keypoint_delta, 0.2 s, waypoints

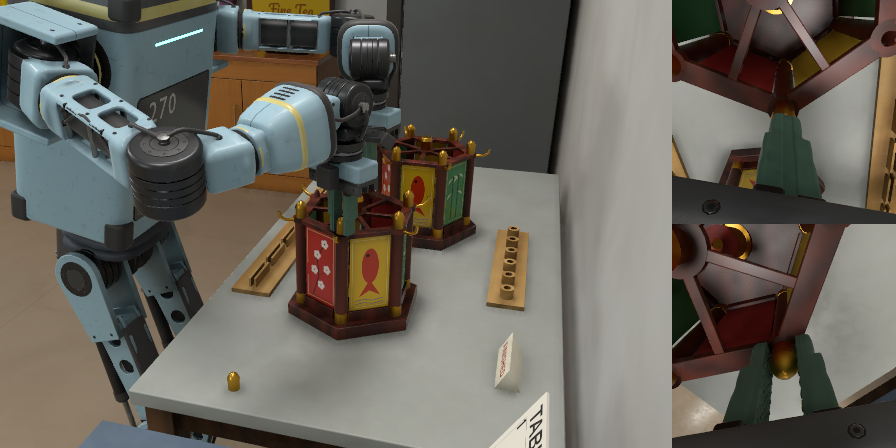R 13 480 1044, 0 100 0, 71 0 -71, 19. L 61 450 1233, 1 100 0, -82 0 57, 0. Base. Camera 690, 0 42 91, 100 0 0

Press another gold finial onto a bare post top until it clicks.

R501499500492499506504499493 L500500501496501501503501496 B500500500
